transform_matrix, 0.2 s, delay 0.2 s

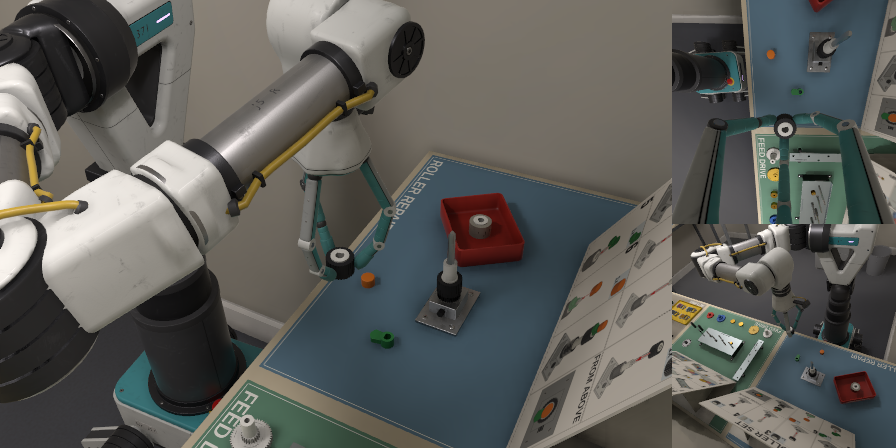R 412 -118 940, 0 0 -100, 83 -55 0, 28, tips 0 -19 199, 18 11 199, -18 11 199. Camera 705 -646 1476, -38 68 -62, 90 44 -7
matrix: 0.553 0.833 -0.004 0.412 0.833 -0.553 0.001 -0.118 -0.002 -0.004 -1.000 0.940; gripper: 0.028; thumb: 0.000 -0.019 0.199; index: 0.018 0.011 0.199; middle: -0.018 0.011 0.199

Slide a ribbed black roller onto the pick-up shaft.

matrix: 0.243 0.970 0.005 0.437 0.970 -0.243 -0.002 -0.087 0.000 0.005 -1.000 0.950; gripper: 0.014; thumb: 0.000 -0.010 0.197; index: 0.004 0.001 0.194; middle: -0.005 0.003 0.195
